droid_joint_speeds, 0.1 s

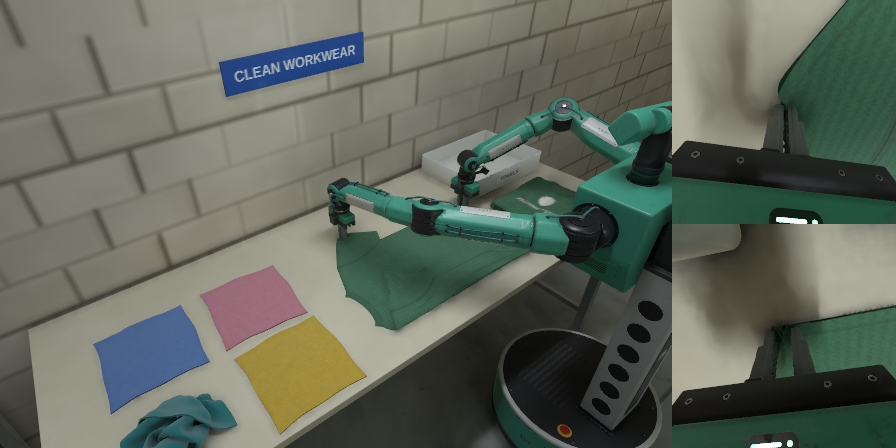R joints 107 1 -123 78 -63 63 -26, 616 60 14, 0 1 -100, -100 -1 0, 17. L joints 90 39 -104 31 102 -83 -99, 755 565 14, -1 0 -100, -100 0 1, 3. Torso joints 509. Base. Camera -368 1295 1025, 69 -43 -58, -56 -83 -5

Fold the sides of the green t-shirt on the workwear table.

[-0.01, 0.02, 0.01, 0.02, 0.01, -0.02, -0.01, 0.88, 0.00, 0.00, 0.00, 0.00, 0.00, 0.00, 0.00, 0.95, 0.000, 0.000, 0.000, 0.00]
